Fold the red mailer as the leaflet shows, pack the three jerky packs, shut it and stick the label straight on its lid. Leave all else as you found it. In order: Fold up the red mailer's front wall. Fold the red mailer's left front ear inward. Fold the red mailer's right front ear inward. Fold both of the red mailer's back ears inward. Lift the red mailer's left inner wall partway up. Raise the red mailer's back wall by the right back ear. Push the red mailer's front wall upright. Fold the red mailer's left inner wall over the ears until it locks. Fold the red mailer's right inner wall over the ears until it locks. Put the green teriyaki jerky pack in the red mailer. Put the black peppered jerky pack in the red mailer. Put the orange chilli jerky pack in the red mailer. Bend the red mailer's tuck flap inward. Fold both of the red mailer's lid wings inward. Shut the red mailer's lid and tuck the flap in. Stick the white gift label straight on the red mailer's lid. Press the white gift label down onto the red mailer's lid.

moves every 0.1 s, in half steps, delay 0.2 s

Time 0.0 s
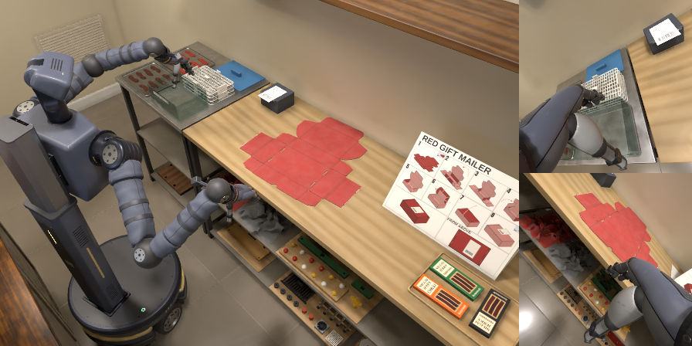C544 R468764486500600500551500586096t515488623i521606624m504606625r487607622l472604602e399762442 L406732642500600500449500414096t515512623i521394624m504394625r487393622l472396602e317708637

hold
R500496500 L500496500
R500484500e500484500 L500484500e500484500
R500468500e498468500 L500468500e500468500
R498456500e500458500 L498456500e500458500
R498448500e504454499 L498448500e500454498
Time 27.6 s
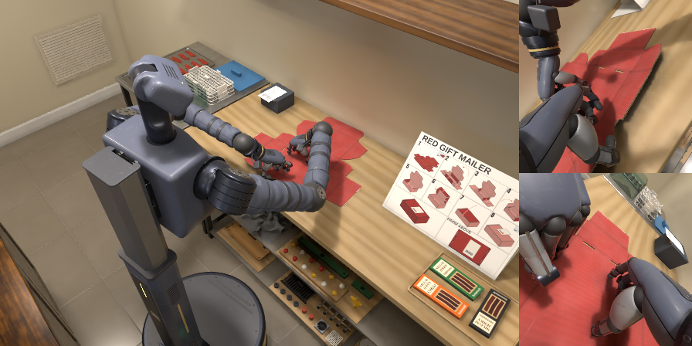C544 R524784567501600501431500572057t507498624i513597625m506544570r490541561l479539556e528740475 L502780541507600502405507470030t517485608i516422607m506457575r490460567l479461560e411725581

Rt507503501i502496501m500500497r499501498 L481530479t495496496
L485550483t502504501
R499526493t506502501i501497501m500500501r500501500 L500546500t504507503
Rt506501500i501498500r500500501l500500501 L516528518
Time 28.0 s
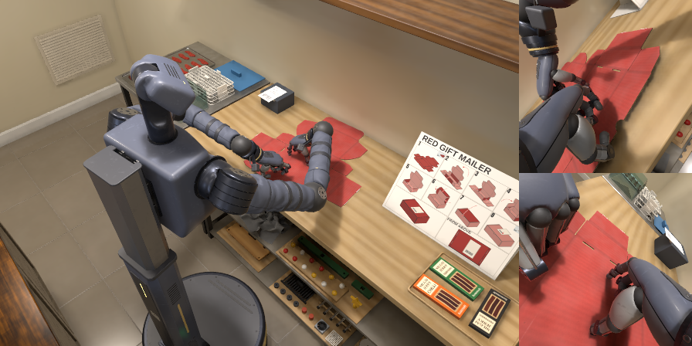C544 R524784567501600501431500572056t509498624i514596626m506544566r490541558l478541553e528740475 L500783538507600502405507470022t511477603i516422607m506457575r490460567l479461560e410726581

R500526496t506500500i501499500m500500503r500500502l501499502 L521512522t502503501
Ri501500500r500500503
Rt506499501m500500503r500500503l501499502 L508502512i500500501
R500526496i501500500
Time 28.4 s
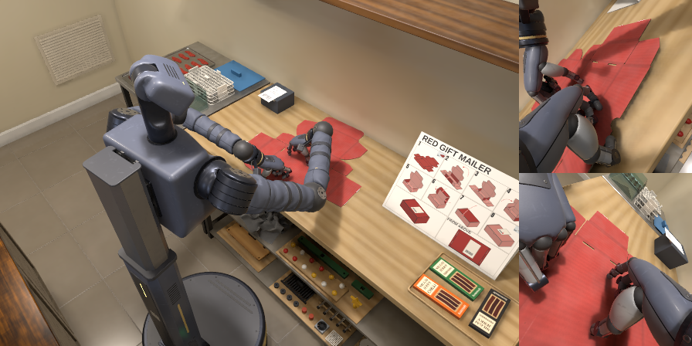C544 R524784567501600501431500572057t509498624i514596625m506544568r490541560l479540555e528740475 L501788540507600502405507471031t518486607i516423607m506457575r490460567l479461560e410729579

R500526494i501501500m500500502r500499502l500500502
L501500503t497496499
Rm500500502 L489492489502498496500
Rr500500501 L487494484503500493500t497496499e489504500
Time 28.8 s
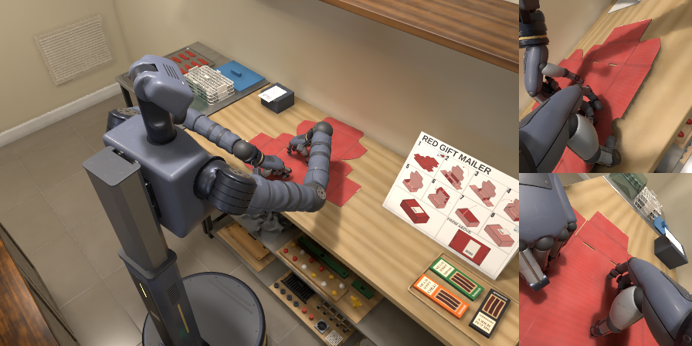C544 R524784567501600501431500572057t508498624i513596626m506544571r490540563l479539557e528740475 L501788540507600502405508471031t518486607i516423608m506457575r490460567l479461560e410729579

Rt506498500l500500501 L495504491500500494500t499499500
L502510501t501501500
L503510503500500500500
L504508506
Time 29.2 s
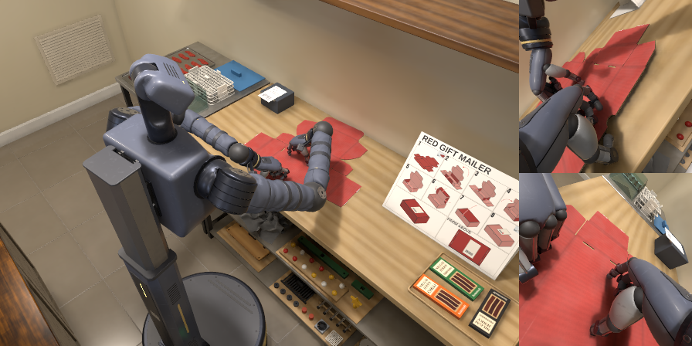C544 R524784567501600501431500572057t509498624i514596626m506544572r490540564l479540558e528740475 L500787538511599503405512470027t515482607i516423608m506457575r490460567l479461560e408730579

R499526491 L509506510
R498526490i501501500 L512504514
R496526490 L512504514500500500500i500499500
R494526489 L511504511i499499500
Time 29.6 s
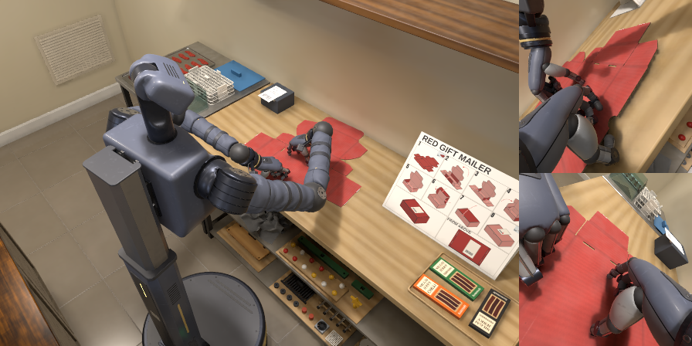C544 R524784567501600501431500572057t508498624i513596626m506544572r490540564l478540558e528740475 L501788539512599504405512470028t516483607i516423608m506457575r490460567l479461560e408730579

R495526487r500500501 Lt499500500i500499500
Lt498499500
L506502507
L506498507
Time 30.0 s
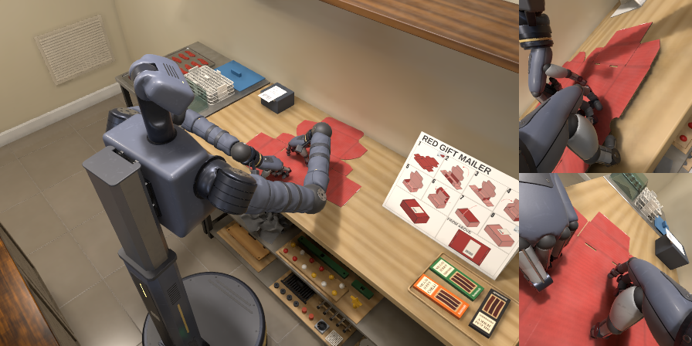C544 R523784566501600502431500572060t507496624i512598625m506544572r490540565l478540558e528741474 L501788540511599503405512470030t517485607i516422608m506457575r490460567l479461560e408730579

L506496507t497498499i500501500
L505494509
L507490509
L508488508t497497499
L508486508
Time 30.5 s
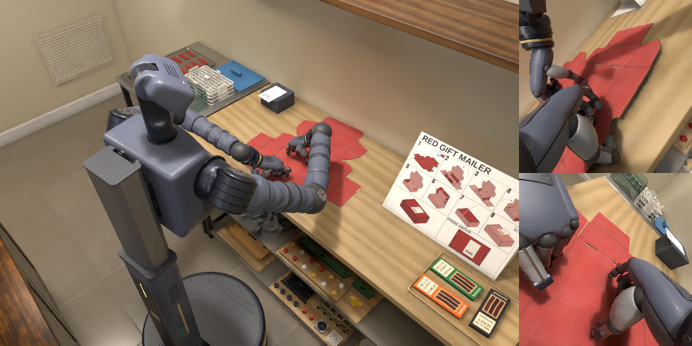C544 R523784566501600501431500572060t507496624i513598625m506544572r490540565l478540559e528741474 L501787540512599503405512470030t517485607i516423608m506457575r490460567l479461560e408730579

L509482510
L510480513t497497499
L510482513
L512482514t496497499
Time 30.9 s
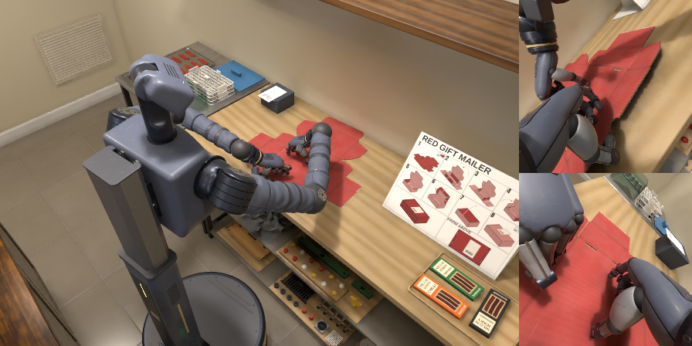C544 R523784566501600501431500572060t507496624i513599625m506544572r490540565l478540559e528741474 L502784540512599504405512470029t517484607i516423608m506457575r490460567l479461560e409728580

L515480517
L516476518e509476510
L504486506
L484504482
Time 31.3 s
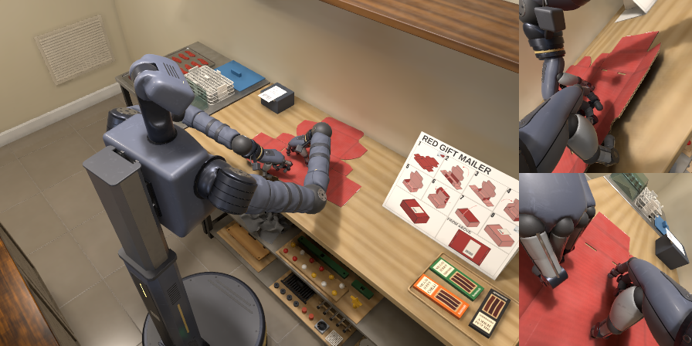C544 R523784566501600501431500572060t507496624i513599625m506544572r490540565l478540559e528741474 L503780541512599504405512470029t516484607i516423608m506457575r490460567l479461560e409726581

L476528475
L485546483t499499499
L500548500t502502500
L516530518t503502501
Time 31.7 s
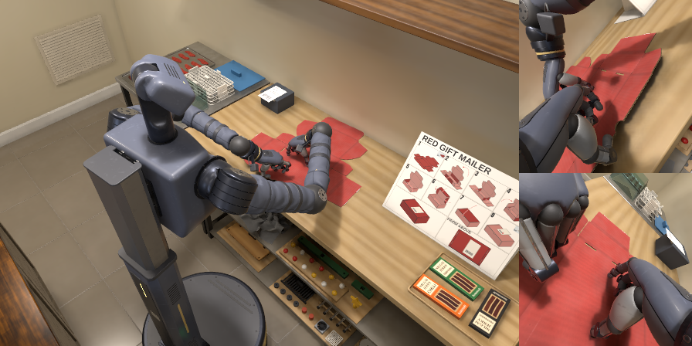C544 R523784566501600501431500572060t507496624i513599625m506544572r490540565l478540559e528741474 L501781539512599504405513470027t513481606i516423608m506457575r490460567l479461560e409727581

L519512521
L512504512i500499500e505490504
hold
hold
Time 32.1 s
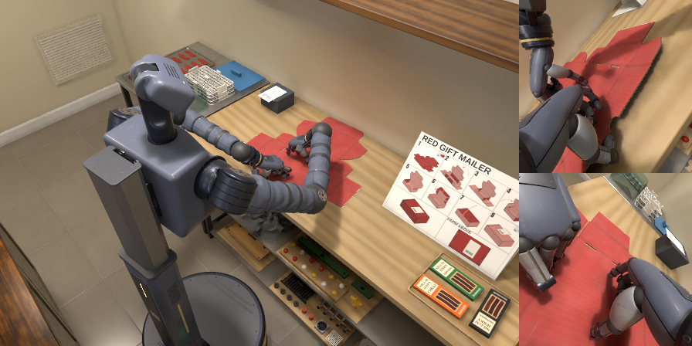C544 R523784566501600501431500572060t507496624i513599625m506544572r490540565l478540559e528741474 L502788541512599504405512470028t516483607i516423607m506457575r490460567l479461560e408730579

hold
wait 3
L503500499
hold
L502500501
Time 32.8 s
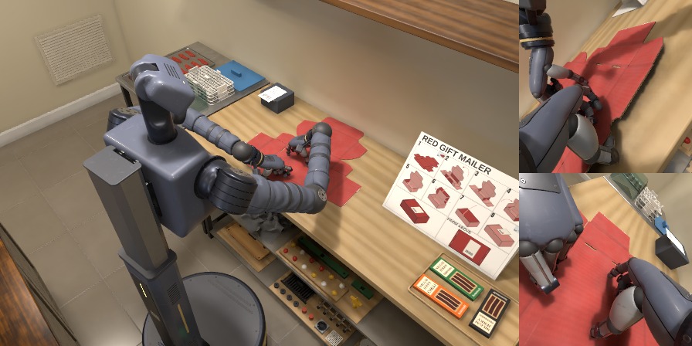C544 R523784566501600501431500572060t507496624i513599625m506544572r490540565l478540559e528741474 L503788541512599504405512470029t516483607i516422607m506457575r490460567l479461560e409729579

hold
L501498503
L507488509502500496500
L515476515503500493500t500500499
L518466519501500492500
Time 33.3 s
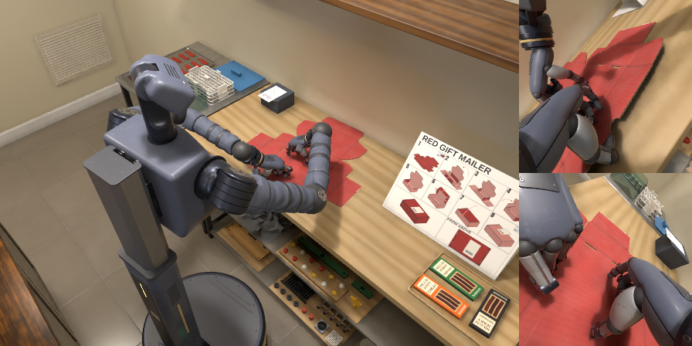C544 R523784566501600501431500572060t507496624i513599625m506544572r490540565l478540559e528741474 L503787541512599504405512470029t516483607i516422607m506457575r490460567l479461560e409729579

L517462520502500490500
L521462526505500487500
L526462531506500481500
L531466535506500474500t498499499
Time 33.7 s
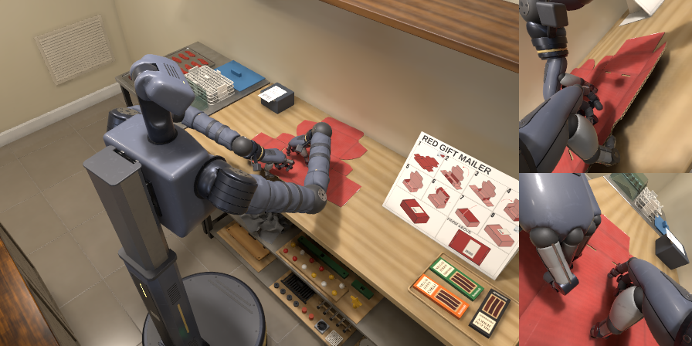C544 R523784566501600501431500572060t507496624i513599625m506544572r490540565l478540559e528741474 L506781544518598505406519471030t517484607i516422607m506457575r490460567l479461560e408727581

L532476537510500472500e481512499
L533486540511500468500t498498498e479522493
L531494539510500465500t497498498e475534487
L525502532508500471500t497498498
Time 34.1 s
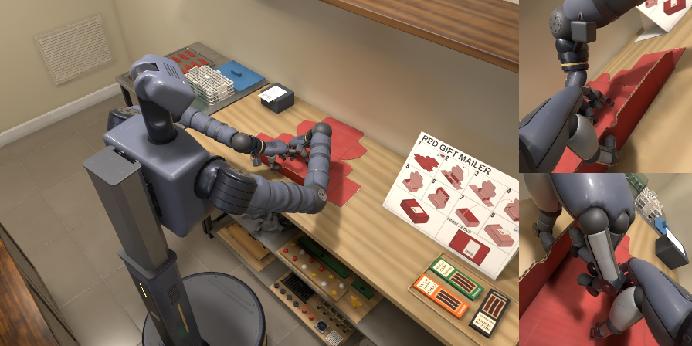C544 R523784566501600501431500572060t507496624i513599625m506544572r490540565l478540559e528741474 L512774551535593511411537472031t517485607i516422607m506457575r490460567l479461560e405728581

L519506527507498479500
L515510526506498485500t498499499
L512510523504498491500i498494501
L506502516498496504500i497493502
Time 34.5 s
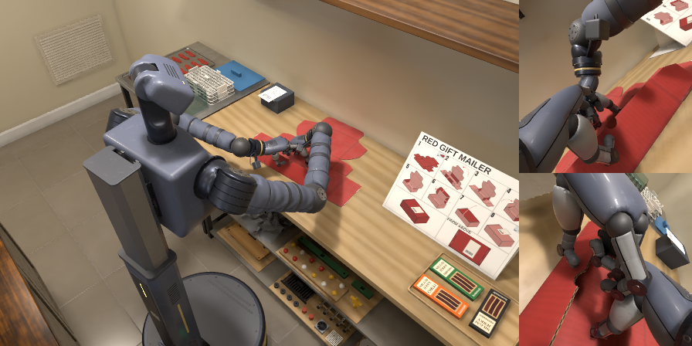C544 R523784566500600501431500572060t508496624i513599625m506544572r490540565l478540559e528741474 L517773556554583516421556476026t516483606i518427606m506457575r490460567l479461560e400735578

L498494506494496515500i497492502
L488490493493496523500i496491502
L479484483491498527500t499501500
L473474471491504527500i497494501e518448525
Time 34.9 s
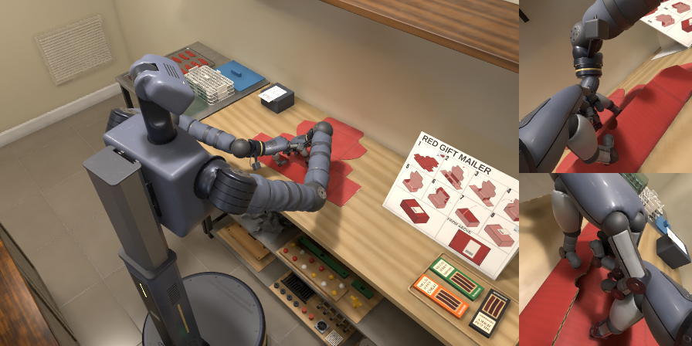C544 R524784567499600499431500572060t508496624i513599625m506544572r490540565l478540559e528740475 L517773556554583516421556476026t515482606i517426607m506457575r490460567l479461560e400735578

R497524492 L472470469494508524500t500501500i500501500e516446524
L483480480496506516500i500504499
Lt501501500i501504499
L500500500499500502500
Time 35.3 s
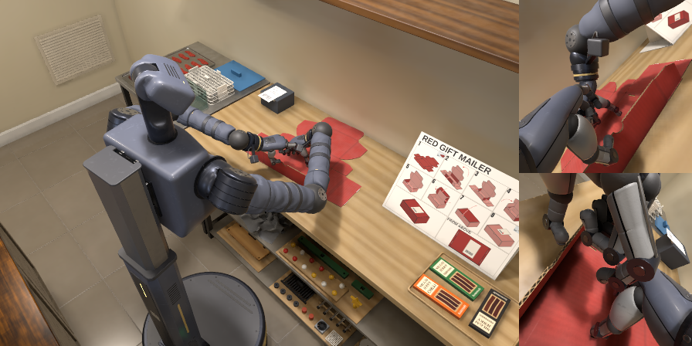C544 R523784566501600501431500572060t508496624i513599625m506544572r490540565l478540559e528741474 L511767550539592511412540475031t515483607i515418609m506457575r490460567l479461560e403726583

hold
Li500501500
L503502499
hold
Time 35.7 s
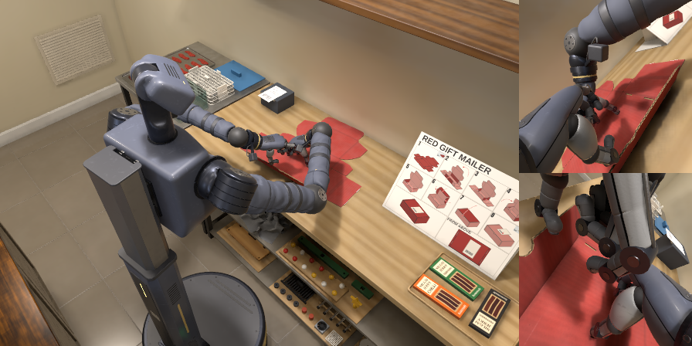C544 R523784566501600501431500572060t508496624i513598625m506544572r490540565l478540559e528741474 L510766549536593510411538475029t516484607i516422608m506457575r490460567l479461560e403724583

L486498503500506504500
L458492508497520512500
R506508496t507511502i502487501r500500499 L438488513497528518500
R516478504t507527502i503471501m500500498r500500497l501500498 L431490514497528518500
